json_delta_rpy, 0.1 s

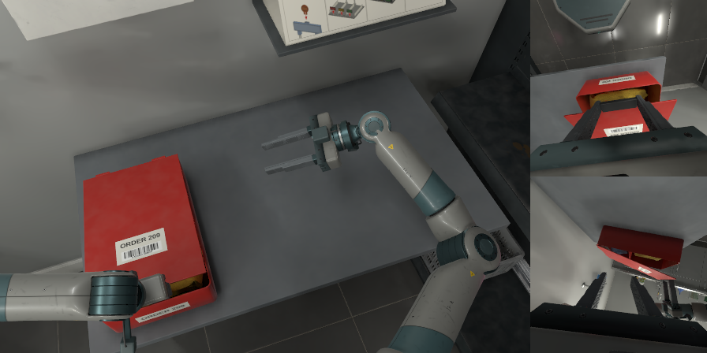R 675 -262 253, 23 92 -32, -97 19 -13, 56. L 450 92 195, 32 1 -95, 0 100 1, 80. Base. Camera 64 -109 1126, 54 -12 -83, -30 -95 -6

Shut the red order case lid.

{"left": {"position": {"x": -1.0, "y": 1.0, "z": -4.5}, "rotation": {"roll": -0.5, "pitch": 0.5, "yaw": 0.0}, "grip": 0.58}}
